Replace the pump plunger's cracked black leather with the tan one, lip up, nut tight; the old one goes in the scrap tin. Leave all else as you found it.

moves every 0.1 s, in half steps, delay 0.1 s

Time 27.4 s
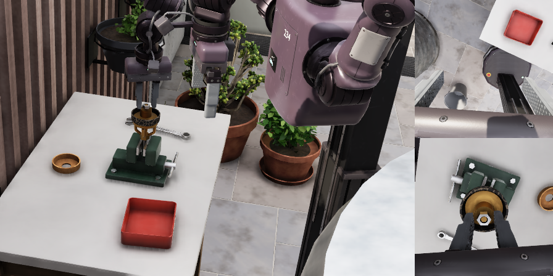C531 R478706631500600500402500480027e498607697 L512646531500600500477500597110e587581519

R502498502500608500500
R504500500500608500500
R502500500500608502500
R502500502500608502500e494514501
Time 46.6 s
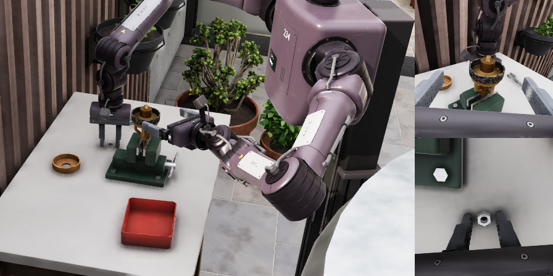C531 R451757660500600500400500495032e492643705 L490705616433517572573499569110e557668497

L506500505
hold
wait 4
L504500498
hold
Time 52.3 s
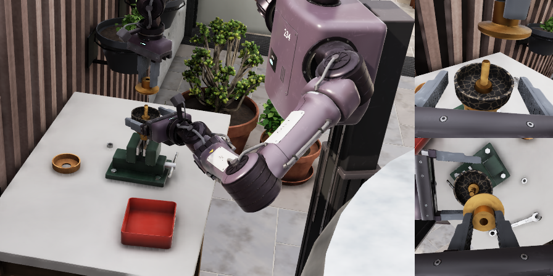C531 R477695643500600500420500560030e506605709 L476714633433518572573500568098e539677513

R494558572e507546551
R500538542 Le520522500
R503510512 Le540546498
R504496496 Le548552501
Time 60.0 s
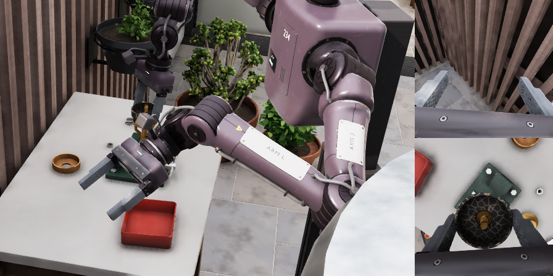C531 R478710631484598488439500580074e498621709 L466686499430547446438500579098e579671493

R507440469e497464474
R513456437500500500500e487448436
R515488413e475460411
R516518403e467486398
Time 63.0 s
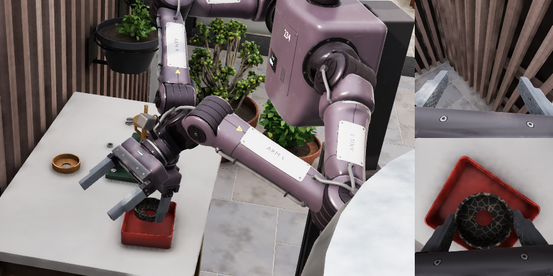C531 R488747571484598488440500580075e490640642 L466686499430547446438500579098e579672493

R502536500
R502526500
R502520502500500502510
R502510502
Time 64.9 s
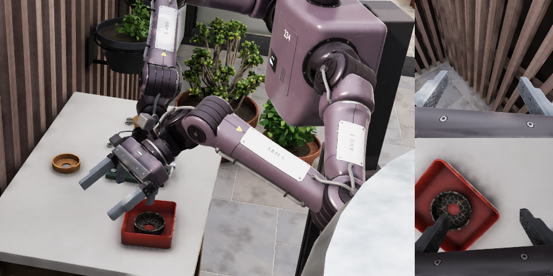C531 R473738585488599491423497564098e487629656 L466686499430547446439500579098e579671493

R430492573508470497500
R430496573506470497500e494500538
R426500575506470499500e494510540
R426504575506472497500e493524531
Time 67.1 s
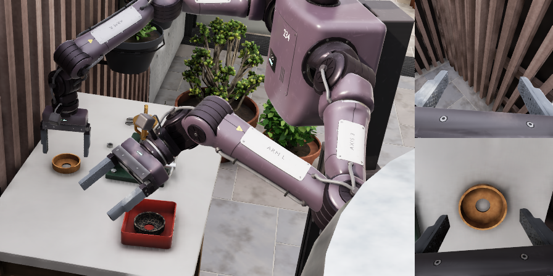C531 R426747630500600500400500500098e484645667 L466686499430547446438500579098e579671493

hold
R504508498
R505518494
R504528496
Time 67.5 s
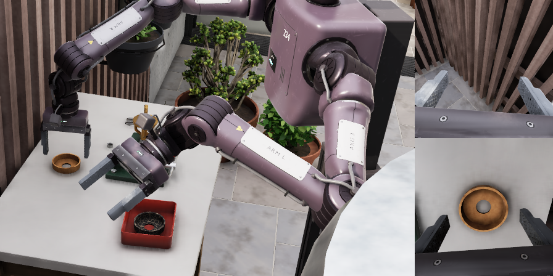C531 R426749629500600500400500500098e485647665 L466686499430547446438500579098e579671493

R502530502
R504526502
R502518502500498500471
R504510504
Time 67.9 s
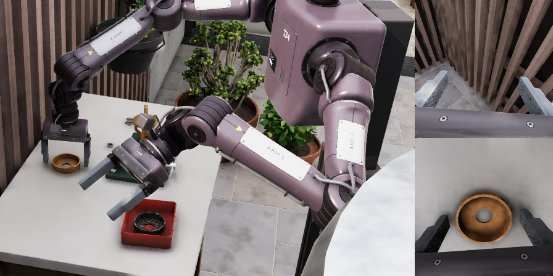C531 R426755629500600500400500500098e485650663 L466686499430547446438500579098e579671493

R504502502
R504500502
hold
hold
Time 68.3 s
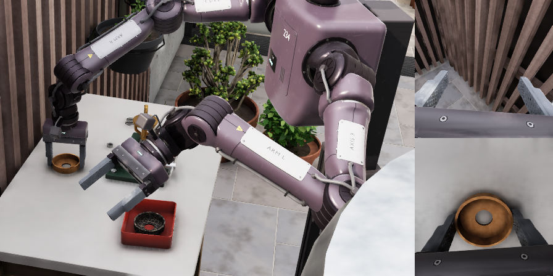C531 R426756629500600500400500499074e485652662 L466686499430547446438500579098e579671493

hold
hold
hold
R506470505
R508438505
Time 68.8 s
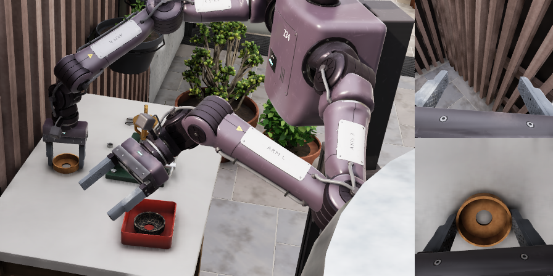C531 R426755629500600501400500499072e485652662 L466686499430547446438500579098e579671493

R514416503
R524410503
R532404503
R542402504
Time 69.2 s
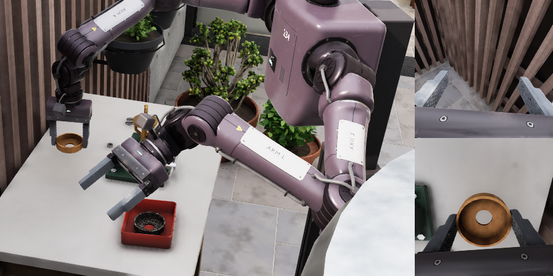C531 R429737629500600500400500499072e484639671 L466686499430547446438500579098e579671493

R552406505
R562412505
R570418505e519448544
R578426506e524444541
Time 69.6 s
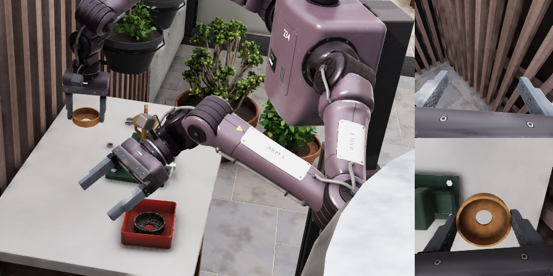C531 R443714630499600500400499499072e488623686 L466686499430547446438500579098e579671493

R584434505e526444537
R592442506e528448535
R598454506e531454531
R598468506e529462529
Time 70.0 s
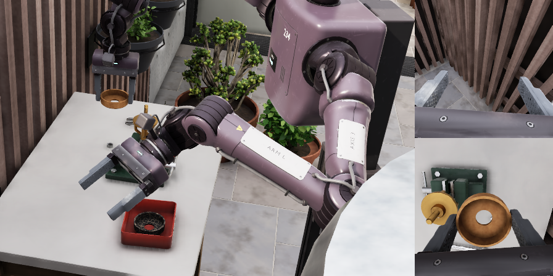C531 R460702631499600500400499499072e493613693 L466686499430547446438500579098e579671493

R590494507e518484522
R574520506e504504515
R542540502e492516503
R514548501
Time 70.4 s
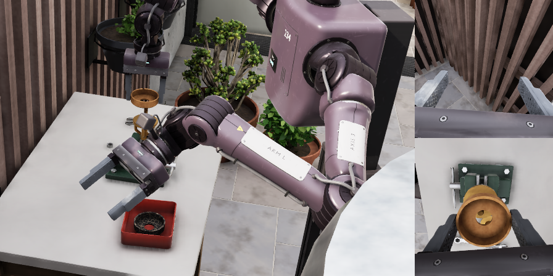C531 R478703631500600500400500499072e498609699 L467685499430547446438500579098e579671493

R502542500
R500530502
R502514502
R504502502
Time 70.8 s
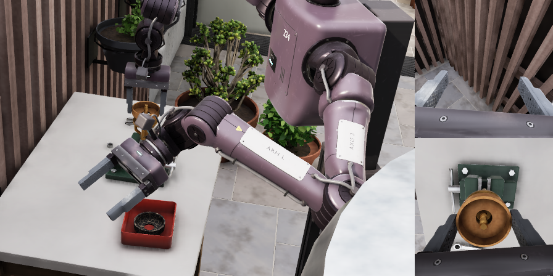C531 R478711631500600501400500499072e495613698 L466686499430547446438500579098e579671493

hold
hold
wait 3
R500498502
hold
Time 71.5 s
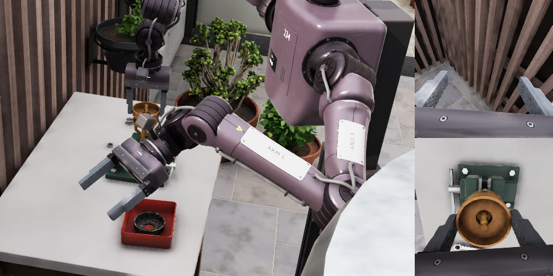C531 R478711631500600500400500499072e495613698 L466686499430547446438500579098e579671493

hold
R502500502
hold
R502502500
R502506498
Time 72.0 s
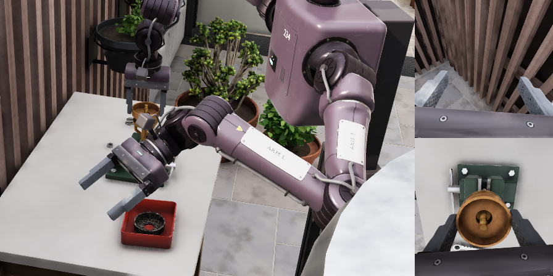C531 R478712631500600500400500499072e495614698 L466686499430547446438500579098e579671493

R504508500
R504510502
R502512502
R502510502
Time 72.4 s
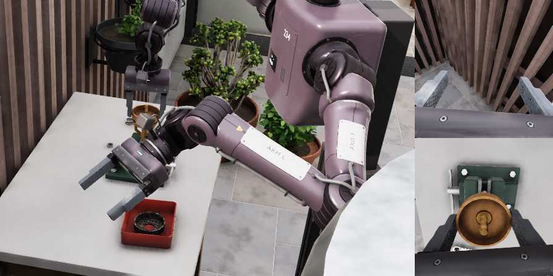C531 R478714631500600501400500499072e494615697 L466686499430547446438500579098e579671493

R502504502
hold
hold
R502502502500500500519
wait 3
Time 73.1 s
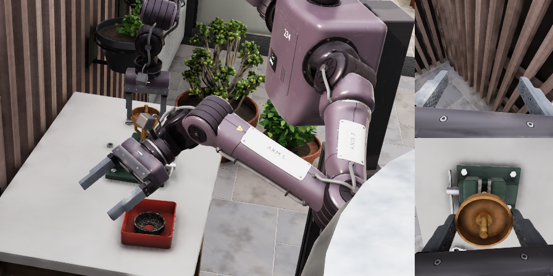C531 R478715631500600501400500499074e494615697 L467686499430547446438500579098e579671493

hold
hold
R504484500
R504458500
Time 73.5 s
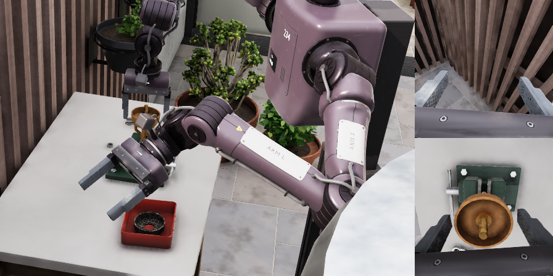C531 R478715631500600501400500499092e494615697 L466686499430547446438500579098e579671493

R500448520500508500500
R497462552498520500500
R494494576498528500470e529506563
R493530590500532500500
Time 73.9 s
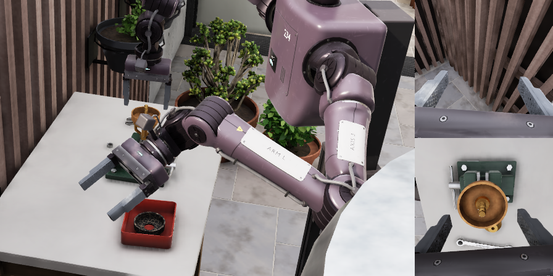C531 R478706636500600500400500506092e498613703 L467686499430547446438500579098e579671493

R493558590502534500500
R493572582502534500500
R494578572500532500500
R495584562500532502500e514558540
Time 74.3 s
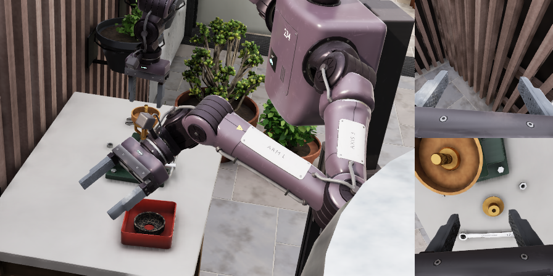C531 R476718655501600500405500532062e503620717 L466685499430547446438500579098e579671493

R499584550500530502500e509562529
R500578536500528500500e502560516
R500566522500522500500e496552504
R501556510500518502500e496540502
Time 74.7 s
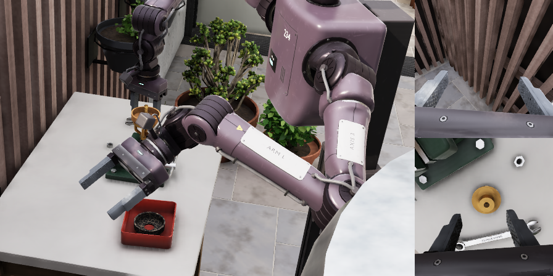C531 R475738667501600500416501555062e506636724 L466685499430547446438500579098e579671493

R502536504500512502500
R502514502
hold
hold
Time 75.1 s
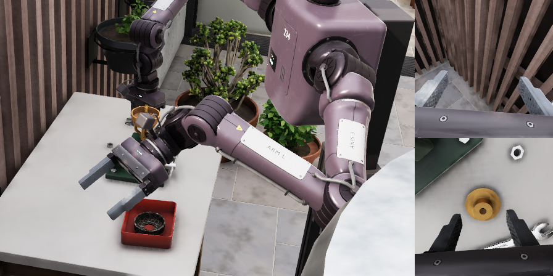C531 R474745668500600500420500560062e506639724 L466686499430547446438500579098e579671493

hold
hold
R502498498
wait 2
R502498500
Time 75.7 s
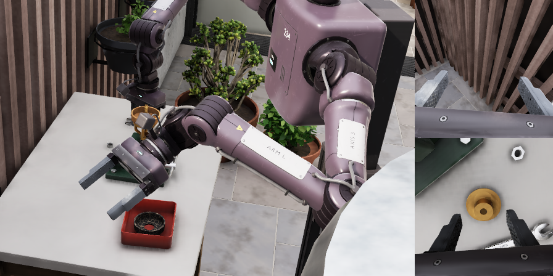C531 R475745667500600500420500560062e505639724 L466686499430547446438500579098e579671493

hold
R502502500500500500484
R502518500
R500534500
R500534500
R502526500500500500460
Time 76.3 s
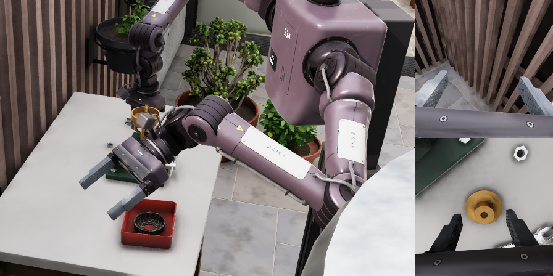C531 R475749667500600500420500560054e504640723 L466685499430547446438500579098e579671493

R502514500500500500460
R502504500500500502468
hold
R502502500500500500500
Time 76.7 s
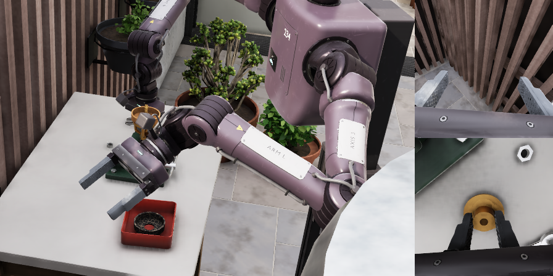C531 R474752667500600500420500560030e503642722 L466685499430547446438500579098e579671493

hold
hold
R502472500
R502440498
R503414494
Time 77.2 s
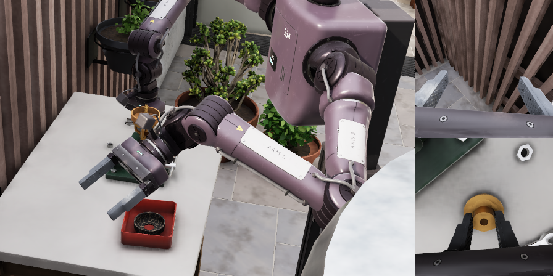C531 R474748667500600500420500560030e505640723 L466686499430547446438500579098e579671493

R503400488
R504392480
R505392474e499458492
R504396466e492440479
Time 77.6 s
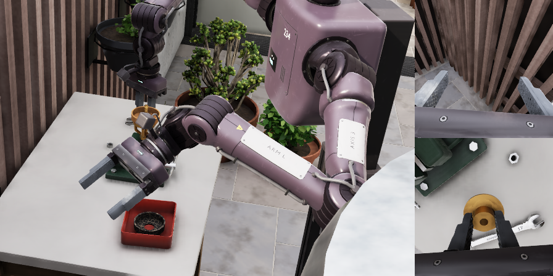C531 R475726663500600500420500560030e507632725 L466685499430547446438500579098e579671493

R505398456e490420465
R507402448e490416457
R508408441e491420449
R509418431e490422439
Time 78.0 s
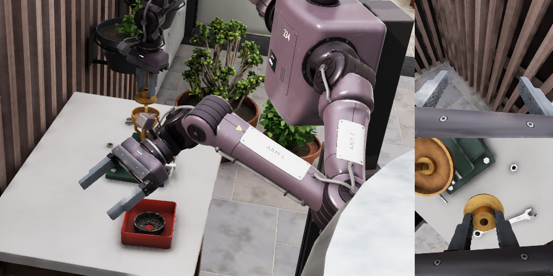C531 R475707655500600500420500560030e506619719 L466686499430547446438500579098e579671493

R510432425e489432432
R508458422e483454432
R508484428
R507514452
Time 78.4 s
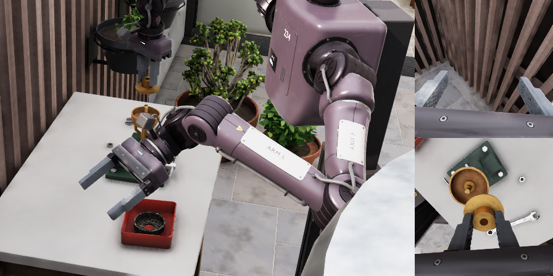C531 R477693636500600501420500560030e502604702 L467686499430547446438500579098e579671493

R505530476
R503528494
R502514502
R502504504
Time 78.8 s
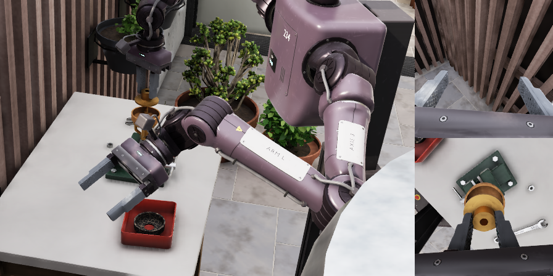C531 R478698631500600500420500560030e499606699 L466686499430547446438500579098e579671493

hold
hold
hold
hold
hold
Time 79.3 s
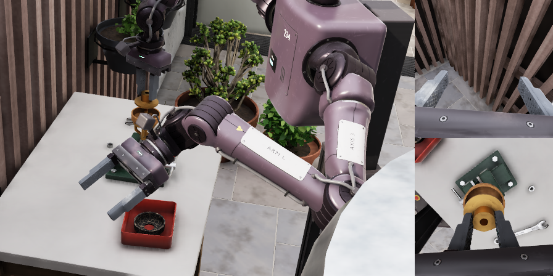C531 R478699631500600500420500560030e499606699 L466686499430547446438500579098e579671493

R504498504
hold
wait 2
R502502500
R500506500
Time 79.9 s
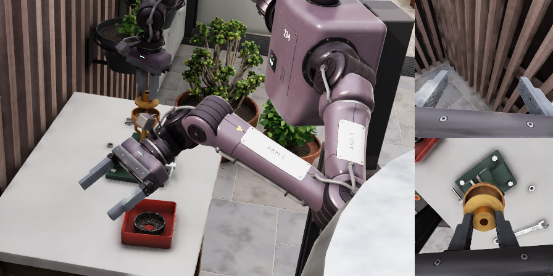C531 R478699631500600500420500560030e499606699 L466686499430547446438500579098e579671493

R500514502
R502520502
R504526502
R504530502
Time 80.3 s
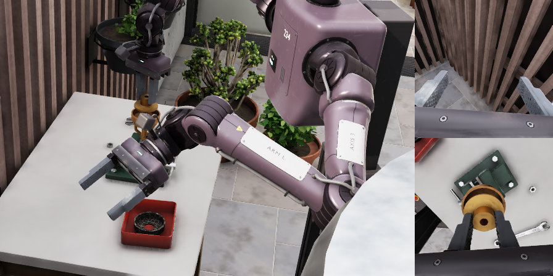C531 R478702631500600500420500560030e498608698 L466686499430547446438500579098e579671493

R502528502
R502524502
R502516502
R502508502
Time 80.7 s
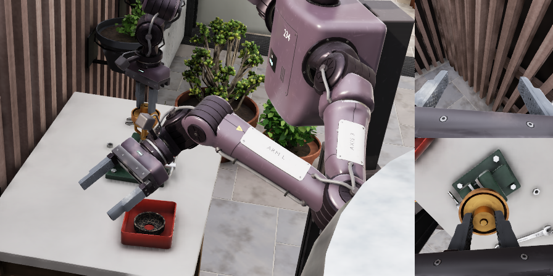C531 R478709631500600500420500560030e496611698 L466686499430547446438500579098e579671493

R502502502
hold
hold
R502500502500500500511
hold
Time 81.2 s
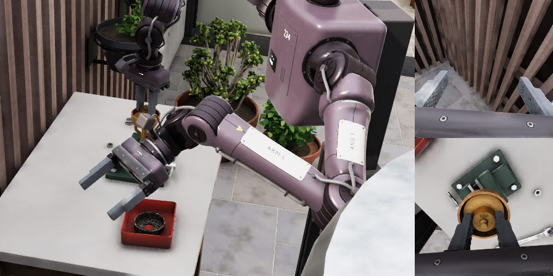C531 R478710631500600500420500560030e496612697 L466686499430547446438500579098e579671493

hold
hold
hold
hold
R502486502e504488498
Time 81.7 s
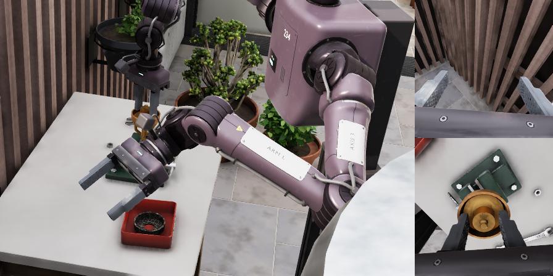C531 R478710631500600500420500560041e496612697 L466686499430547446438500579098e579671493

R502462502
R490450515500494500500
R470458539500484500500
R449484561500476500509
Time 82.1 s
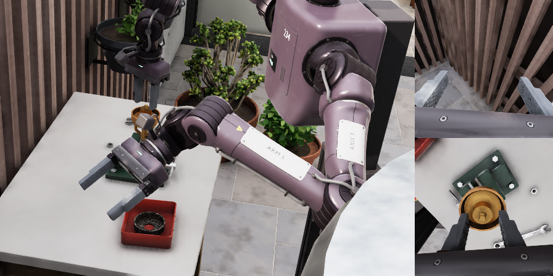C531 R476703633500600500418500557041e499608701 L467686499430547446438500579098e579671493

R438518574500472500500
R436544572500470500500
R443562564500470500500e490540517
R452574555500470500500e482556514
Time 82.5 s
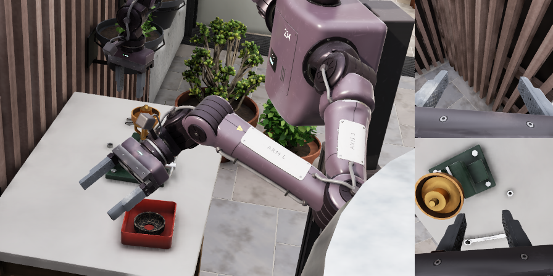C531 R464706646500600500409500541050e500610706 L466686499430547446439500579098e579671493

R461584548500470502500e479570512
R468592539500470502500e479568506
R477596530500470502500e480566498
R486592519500472502500e481560490
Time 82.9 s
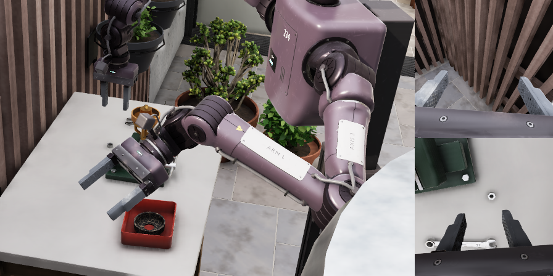C531 R454725657501600500402501519050e497624709 L466686499430547446438500579098e579671493

R493582511500476500500e483550486
R495568506500480500500e487546489
R498554504500484502500e491540491
R502534502500490502500
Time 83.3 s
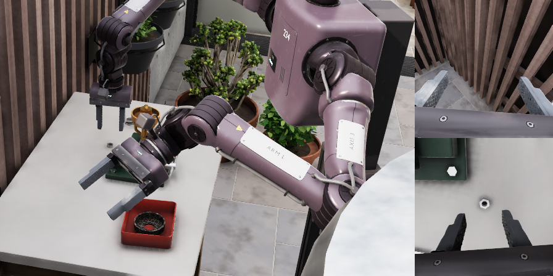C531 R451746660501600500400501498050e493638707 L466686499430547446438500579098e579671493

R502512500
hold
R502498500
hold
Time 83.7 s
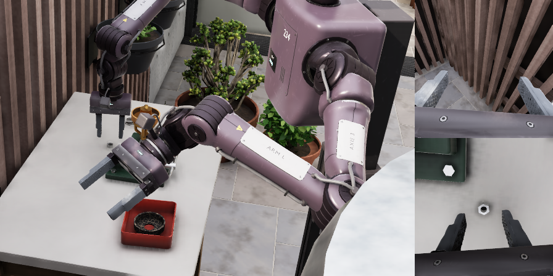C531 R451749660500600500400500495050e493639707 L466686499430547446438500579098e579671493

hold
R502518500500500500482
R502536500
R502536500
R500524500
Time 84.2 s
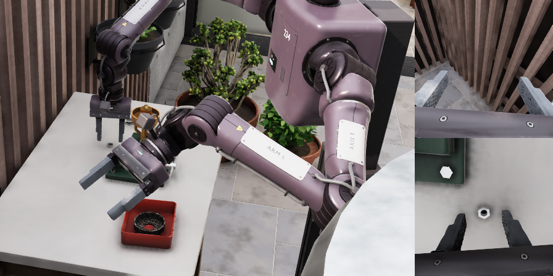C531 R451753660500600501400500495050e492641706 L466686499430547446438500579098e579671493

R504512500
R504504500500500500460
R502500502500500500468
hold
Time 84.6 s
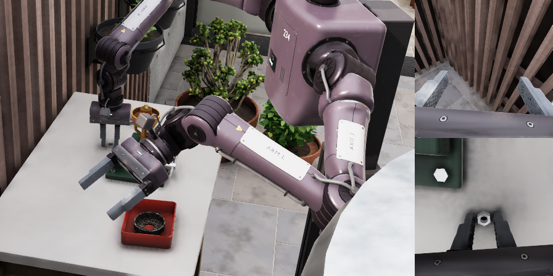C531 R451757660500600501400500495017e492643705 L466685499430547446438500579098e579671493

hold
R502498500
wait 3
R502498500
hold
hold
R504474498498490500500
